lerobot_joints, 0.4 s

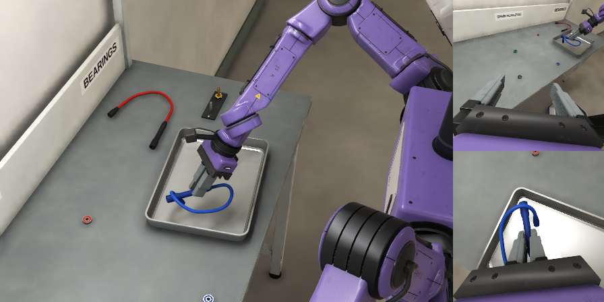R joints 120 31 40 110 74 31 36, 542 -94 922, 39 30 -87, 61 -79 0, 12. L joints 157 24 -65 111 95 -100 60, 356 498 1067, 63 -57 -53, -69 -72 -4, 94. Torso joints 776. Base. Camera 228 862 1985, 18 -71 -68, -96 -27 2
{"right_j1.pos": 120.2, "right_j2.pos": 31.0, "right_j3.pos": 39.9, "right_j4.pos": 109.7, "right_j5.pos": 73.5, "right_j6.pos": 31.1, "right_j7.pos": 36.1, "right_grip.pos": 13, "left_j1.pos": 157.1, "left_j2.pos": 24.1, "left_j3.pos": -65.1, "left_j4.pos": 111.5, "left_j5.pos": 94.5, "left_j6.pos": -100.4, "left_j7.pos": 60.1, "left_grip.pos": 100, "t1.pos": 775.6, "forward.pos": 0.0, "left.pos": 0.0, "turn_left.pos": 0.0}

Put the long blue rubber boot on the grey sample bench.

{"right_j1.pos": 117.9, "right_j2.pos": 19.2, "right_j3.pos": 45.2, "right_j4.pos": 108.0, "right_j5.pos": 57.4, "right_j6.pos": 46.7, "right_j7.pos": 71.5, "right_grip.pos": 0, "left_j1.pos": 157.1, "left_j2.pos": 24.2, "left_j3.pos": -65.1, "left_j4.pos": 111.4, "left_j5.pos": 94.5, "left_j6.pos": -100.5, "left_j7.pos": 60.1, "left_grip.pos": 100, "t1.pos": 775.6, "forward.pos": 0.0, "left.pos": 0.0, "turn_left.pos": 0.0}
